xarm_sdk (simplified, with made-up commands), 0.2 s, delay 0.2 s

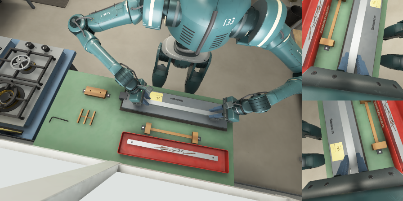R 348 -178 99, 6 49 -87, 100 -2 6, 24. L 353 161 100, 6 -50 -86, -100 1 -7, 24. Base. Camera 599 -155 770, -36 -1 -93, -17 98 6
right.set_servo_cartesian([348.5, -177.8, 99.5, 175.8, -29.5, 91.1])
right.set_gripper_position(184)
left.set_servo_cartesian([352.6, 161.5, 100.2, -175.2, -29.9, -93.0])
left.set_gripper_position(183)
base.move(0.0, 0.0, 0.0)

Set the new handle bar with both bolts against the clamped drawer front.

right.set_servo_cartesian([348.2, -178.7, 91.6, 175.8, -29.5, 91.1])
right.set_gripper_position(138)
left.set_servo_cartesian([352.5, 161.6, 92.4, -175.1, -29.8, -93.3])
left.set_gripper_position(137)
base.move(0.0, 0.1, 0.0)
